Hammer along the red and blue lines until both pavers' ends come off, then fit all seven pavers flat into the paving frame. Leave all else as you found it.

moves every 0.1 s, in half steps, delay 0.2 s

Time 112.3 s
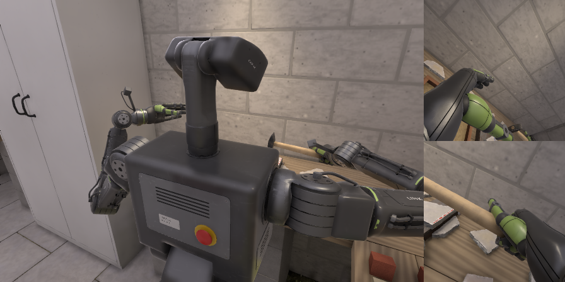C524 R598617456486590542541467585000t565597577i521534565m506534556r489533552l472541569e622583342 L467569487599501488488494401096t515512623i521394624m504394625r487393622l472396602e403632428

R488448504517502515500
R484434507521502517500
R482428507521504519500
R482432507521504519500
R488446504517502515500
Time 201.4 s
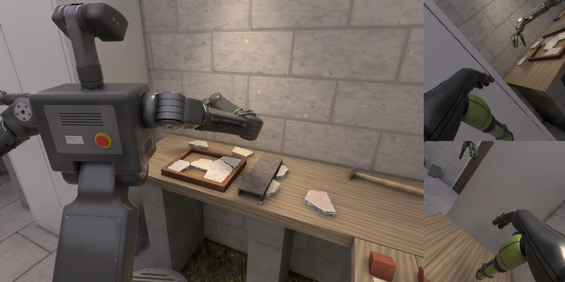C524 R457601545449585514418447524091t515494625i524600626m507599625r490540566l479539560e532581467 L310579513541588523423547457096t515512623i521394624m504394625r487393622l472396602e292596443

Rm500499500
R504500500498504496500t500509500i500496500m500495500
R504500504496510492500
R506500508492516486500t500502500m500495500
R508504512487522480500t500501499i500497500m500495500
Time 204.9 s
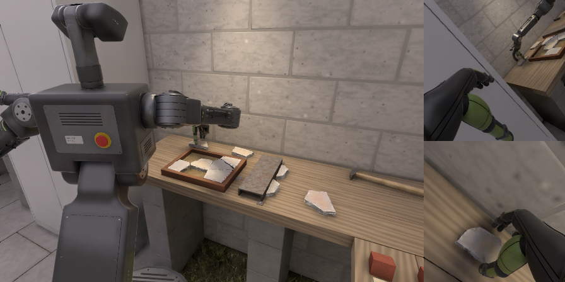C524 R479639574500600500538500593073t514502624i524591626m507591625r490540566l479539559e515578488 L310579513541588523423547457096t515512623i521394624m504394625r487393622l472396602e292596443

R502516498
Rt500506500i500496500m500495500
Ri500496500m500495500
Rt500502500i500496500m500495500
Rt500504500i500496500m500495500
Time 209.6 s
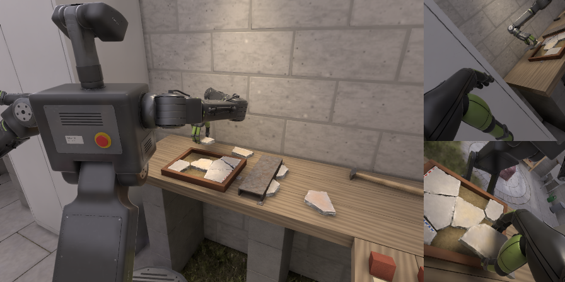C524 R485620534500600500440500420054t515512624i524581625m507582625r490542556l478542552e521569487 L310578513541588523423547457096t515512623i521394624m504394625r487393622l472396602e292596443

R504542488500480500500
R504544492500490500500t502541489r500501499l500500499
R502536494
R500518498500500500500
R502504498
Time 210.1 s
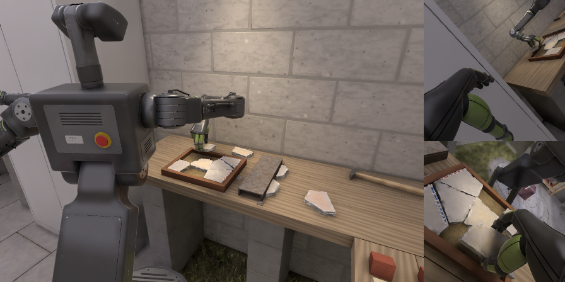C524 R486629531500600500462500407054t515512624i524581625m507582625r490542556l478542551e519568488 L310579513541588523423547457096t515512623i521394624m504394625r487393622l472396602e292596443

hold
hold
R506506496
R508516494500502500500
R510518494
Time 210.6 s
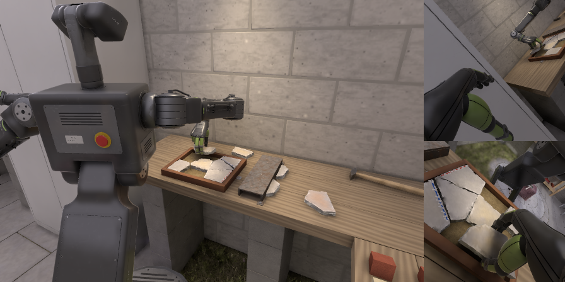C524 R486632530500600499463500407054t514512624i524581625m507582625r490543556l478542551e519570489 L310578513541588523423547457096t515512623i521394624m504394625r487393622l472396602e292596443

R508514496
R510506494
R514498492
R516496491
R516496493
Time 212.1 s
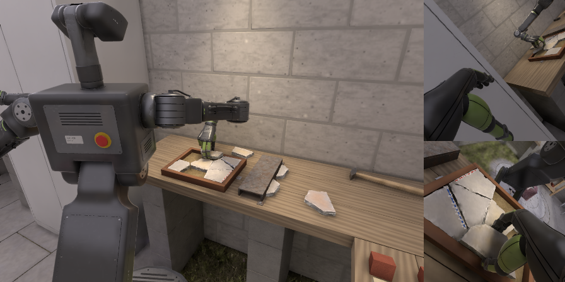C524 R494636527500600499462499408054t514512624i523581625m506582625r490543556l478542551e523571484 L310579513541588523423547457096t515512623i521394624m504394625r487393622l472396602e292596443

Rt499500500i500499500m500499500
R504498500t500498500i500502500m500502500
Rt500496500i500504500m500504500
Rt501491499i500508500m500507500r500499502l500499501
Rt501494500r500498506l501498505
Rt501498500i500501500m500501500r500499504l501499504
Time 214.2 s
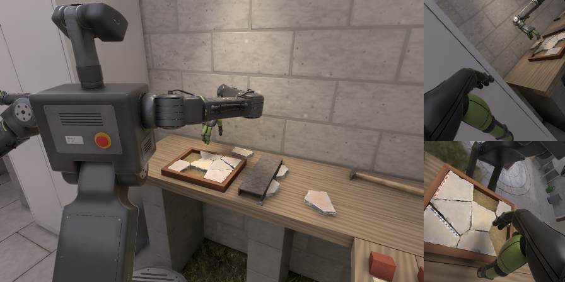C524 R500616529501599514427510432085t515497624i523597626m506597626r490540566l479539559e534562472 L310578513541588523423547457096t515512623i521394624m504394625r487393622l472396602e291596443

R522498505518556505500e528494437
R522500503518556505500e526494433
R524498505518556507500e522492435
R524500505516556509500
R524498507514556509500
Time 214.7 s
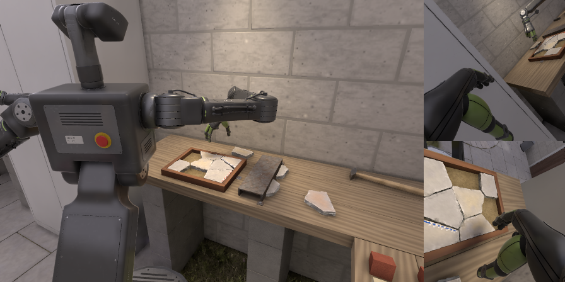C524 R506616531508596528403513481085t515497624i523597626m506597626r490540566l479539559e542560456 L310578513541588523423547457096t515512623i521394624m504394625r487393622l472396602e292596443

R522500507512556512500
R522498509512558514500
R524500507512556514500
R524500507512556514500
R524498509511556516500
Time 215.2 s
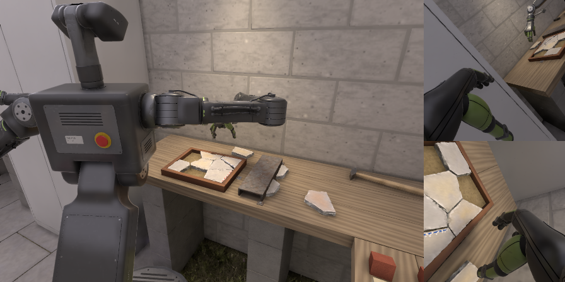C524 R513616534514593533406502535085t515497624i523597626m506597626r490540566l479539559e546558441 L310578513541588523423547457096t515512623i521394624m504394625r487393622l472396602e292596443

R524498509511556518500
R524498509509556518500
R524498509505556516500
R524498511503558516500
R524498511501558516500
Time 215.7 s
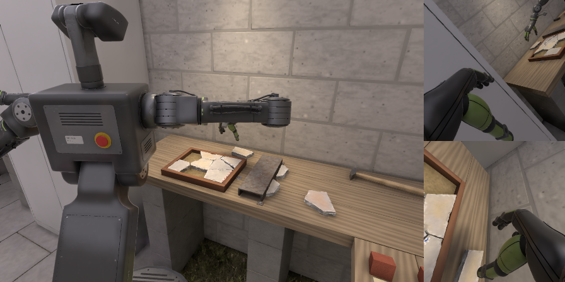C524 R520616537517593533437485576085t515497624i523597626m506597626r490540566l479539559e547556433 L310578513541588523423547457096t515512623i521394624m504394625r487393622l472396602e292596443

R524498511501558516500
R526498513497558516500
R526496513495560518500
R526496513495558518500
R526498511493558516500
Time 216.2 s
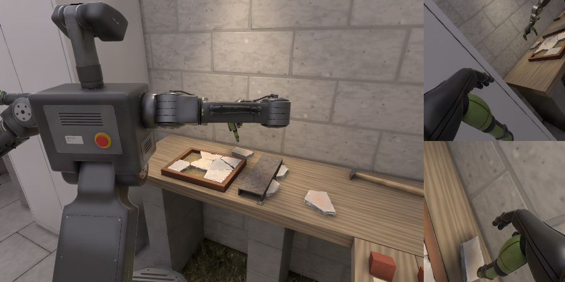C524 R526616539517596521488481597085t515497624i523597626m506597626r490540566l479539559e546557434 L310578513541588523423547457096t515512623i521394624m504394625r487393622l472396602e292596443

R524498511491556516500e495506540
R524496513491556516500
R524502511491554516500
R522514507491548516500
R520534505492538512500
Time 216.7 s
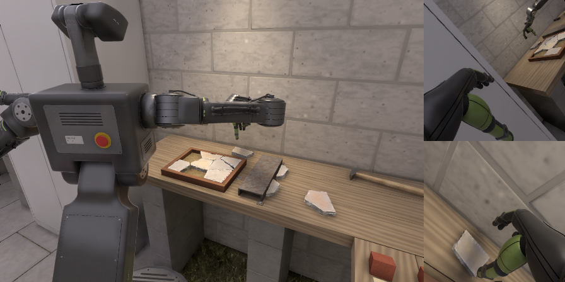C524 R533616542508599506542491590085t515497624i523597626m506597626r490540566l479539559e545560443 L310578513541588523423547457096t515512623i521394624m504394625r487393622l472396602e292596443

R514558503494528508500
R508566502496516504500
R502554500
R500532498
R500512498
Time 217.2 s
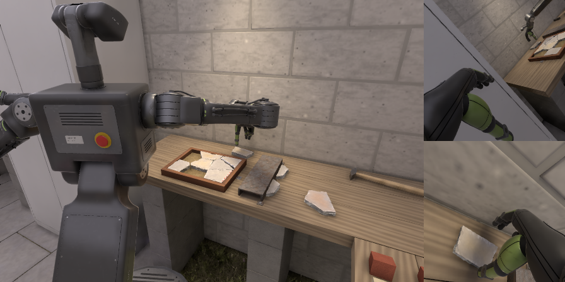C524 R536628543500600499565501576085t515497624i523597626m506597626r490540566l479539559e543565451 L310578513541588523423547457096t515512623i521394624m504394625r487393622l472396602e292596443

hold
R500498498
hold
R498506498500502500500
R496522500
R494534500500502500500
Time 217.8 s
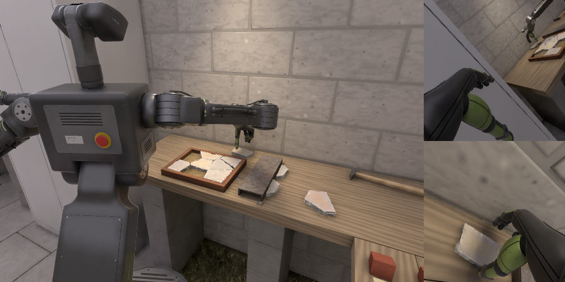C524 R536632543500600500565500576085t515497624i523597626m506597626r490540566l479539559e543566452 L310578513541588523423547457096t515512623i521394624m504394625r487393622l472396602e292596443

R496536500e494510512
R498534500e496506508
R500530500
R500520498t500505500i500496500m500496500
R500508498
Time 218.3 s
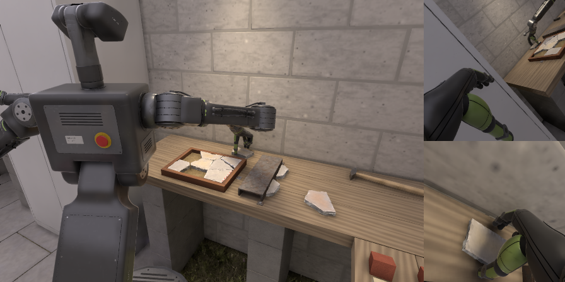C524 R535641544500600499566500575085t515497624i523597626m506597626r490540566l479539559e541569454 L310578513541588523423547457096t515512623i521394624m504394625r487393622l472396602e292596443

Rt500505500i500496500m500496500
Rt500505500i500496500m500496500
Rt500505500i500496500m500496500
Rt500505500i500496500m500496500
Rt500505500i500496500m500495500
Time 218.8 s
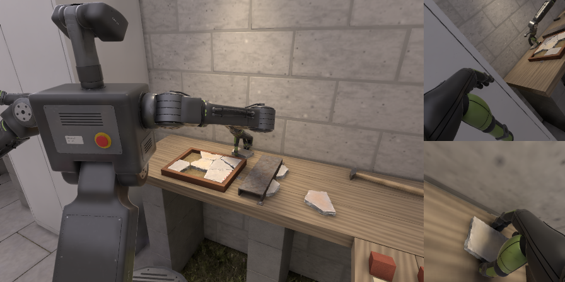C524 R535643544500600499566500575073t515503624i523591626m506591626r490540566l479539559e541570455 L310578513541588523423547457096t515512623i521394624m504394625r487393622l472396602e291596443

Rt500504500i500496500m500495500
Rt500504500i500496500m500495500
Rt500499500i500496500m500500499
Ri500496500
Rt500508500i500498500m500496499
Rt501525497i500491499m500488498r500501498l500501498
Rt503540492i499484499m499481497r500500497l501500497
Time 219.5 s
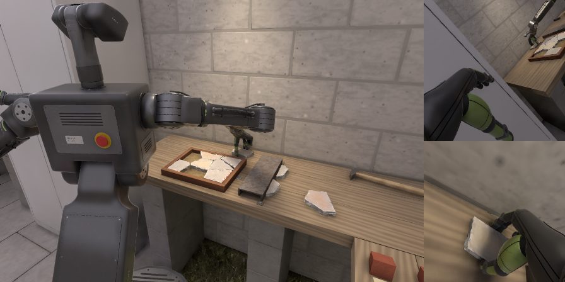C524 R535643544500600499566500575063t515507624i523584626m506586625r490540566l479539559e541570455 L310578513541588523423547457096t515512623i521394624m504394625r487393622l472396602e291596443

R500488498t503541490i499481498m499480496
R500470500t503542489i498479497m499478495r500500497l501500497
R500446500t503541489r500500497
R500422500l500500498
R498412496502496500500r500500497l500500498
R490418490500486500500
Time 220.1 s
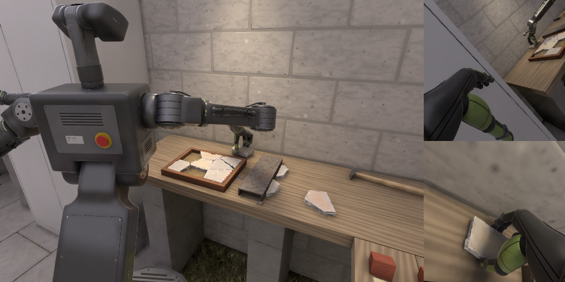C524 R535638544500600499566501575058t516511625i523584626m506585625r490540561l479539555e542568454 L311578513541588523423547457096t515512623i521394624m504394625r487393622l472396602e291596443

R481438483500472500500r500501497l500501498
R475462477500460500500
R469486471500450502500
R465494469500444502500t502541489r499501499l500501499
R465496467500442502500
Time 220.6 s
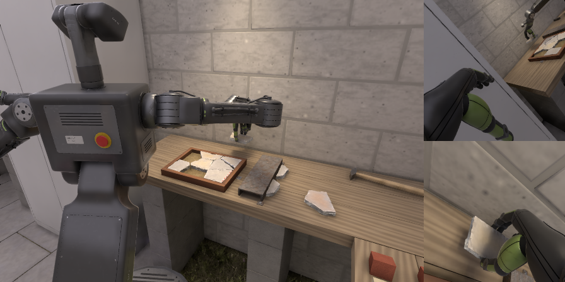C524 R532620541501600500550500586058t516511625i523584625m506585625r490541558l479540553e545562447 L310578513541588523423547457096t515512623i521394624m504394625r487393622l472396602e291596443

R465496467500442500500
R463496467500442500500r500501499l500501499
R463498467498442502500
R463498467498442502500
R465496467500442500500
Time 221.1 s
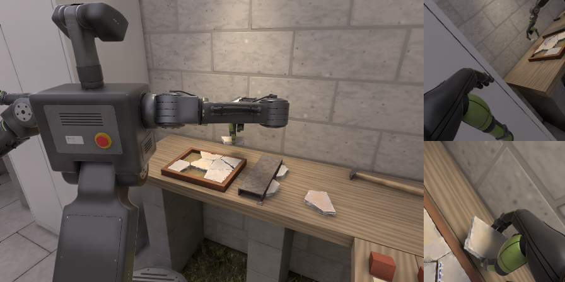C524 R522620532501600500499500600058t515511625i523584625m506585625r490542557l478541552e546558436 L311578513541588523423547457096t515512623i521394624m504394625r487393622l472396602e291596443

R465496467500440500500
R465496467500440502500
R465496469500442502500
R465496469500442500500
R463498467498440500500
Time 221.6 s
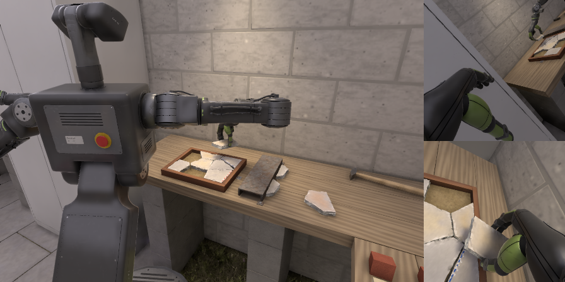C524 R513620524500600500447500585058t515511625i523584625m506585625r490542556l478542551e547557433 L310578513541588523423547457096t515512623i521394624m504394625r487393622l472396602e291596443

R463498467498440502500
R463496467500440502500e499504522
R465496469500442500500e499502522
R465496469500442500500
R465496467500442502500
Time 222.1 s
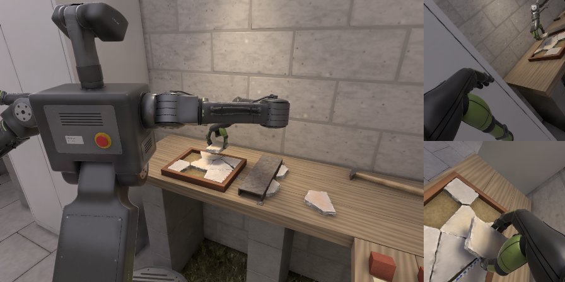C524 R503620515500600500411500545058t515511625i523584625m506585625r490542556l478542551e546558436 L310578513541588523423547457096t515512623i521394624m504394625r487393622l472396602e292596443

R463496467500442502500
R463496467498442500500
R465498467498442500500
R465496469500442500500
R465496469500442500500
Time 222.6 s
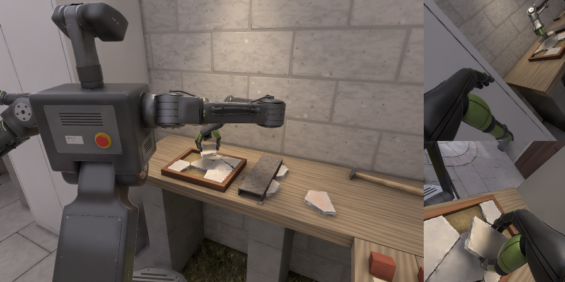C524 R493620507500600500400500491058t515511625i523584625m506585625r490542556l478542551e545561444 L310578513541588523423547457096t515512623i521394624m504394625r487393622l472396602e292596443

R465496467500442500500e488506542
R465496467498442502500t501541489r500501499
R465496469498444502500
R467502471500450500500
R473506473500456500500
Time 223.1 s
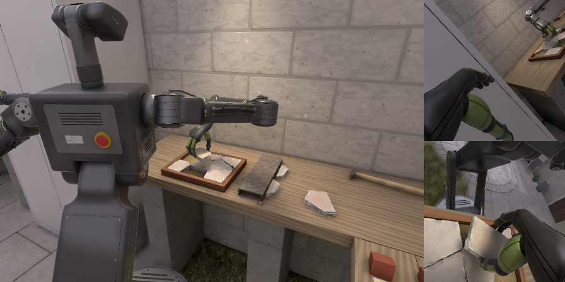C524 R483620498500600500420500440058t515511625i523584625m506585625r490542556l478542551e542564455 L310578513541588523423547457096t515512623i521394624m504394625r487393622l472396602e292596443

R479518479498464500500
R485536485498474500500
R492544490500486502500
R498542494
R502528498500500500500
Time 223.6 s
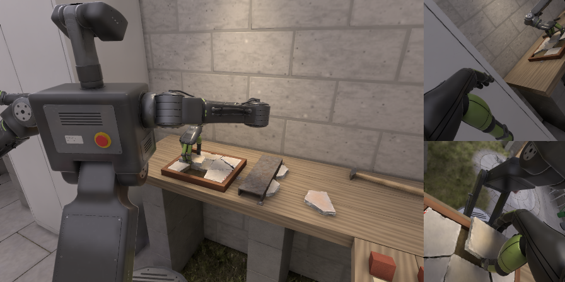C524 R476625492501600499448500415058t514511625i523584625m506585625r490543556l478542551e538569464 L310578513541588523423547457096t515512623i521394624m504394625r487393622l472396602e292596443

R502510498
hold
hold
R506504496t504541489
R510514494500498500500e502496498
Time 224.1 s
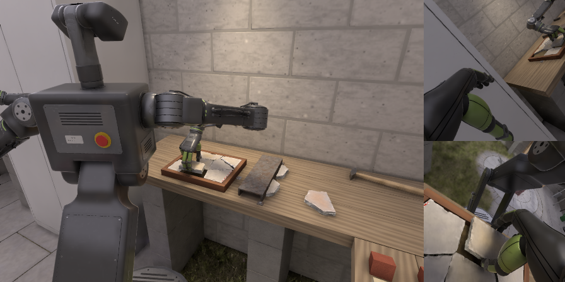C524 R476632492500600499449499414058t514511625i523584625m506585625r490543556l478542551e537571464 L310578513541588523423547457096t515512623i521394624m504394625r487393622l472396602e292596443

R510518494
R504514498
R502508498
hold
hold
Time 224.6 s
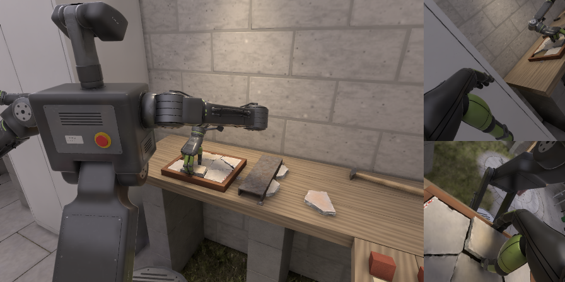C524 R477636491500600499450499413058t514511625i523584625m506585625r490543556l478542551e537572463 L310578513541588523423547457096t515512623i521394624m504394625r487393622l472396602e292596443

hold
R500498498t501521497i500489499m500488498
Rt500499500i500499500m500499500
Rt500498500i500502500m500502500
Rt500497500i500505500m500505500
Rt500491499i500509500m500508500r500499502l500499501
Rt500493500i500505500m500504500r500498506l501497503
Rt501497500i501500500m501500500r500499504l500499504
